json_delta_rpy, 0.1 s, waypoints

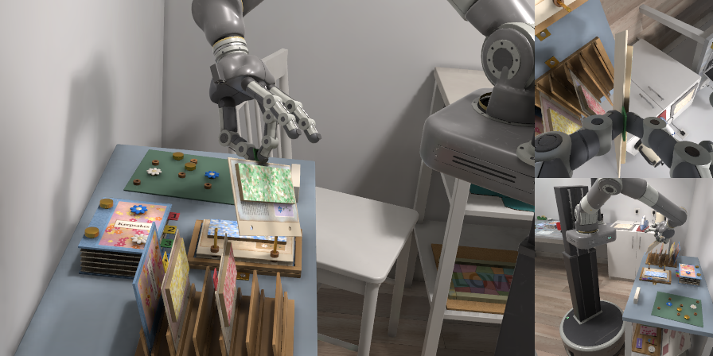R 350 371 251, -64 33 -69, -76 -20 61, 0, tips 0 -11 175, 30 94 176, 0 7 177, -30 95 176. Base. Camera -428 1441 866, 51 -73 -45, -79 -60 7

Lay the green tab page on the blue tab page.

{"arm": {"position": {"x": 19.7, "y": -24.0, "z": -11.8}, "rotation": {"roll": -1.3, "pitch": 7.6, "yaw": -8.4}, "thumb": {"thumb_x": 0.0, "thumb_y": 24.8, "thumb_z": -14.0}, "index": {"index_x": 0.0, "index_y": -0.1, "index_z": 0.0}, "middle": {"middle_x": 0.0, "middle_y": -39.3, "middle_z": -26.3}, "ring": {"ring_x": 0.0, "ring_y": 0.4, "ring_z": -0.3}}}
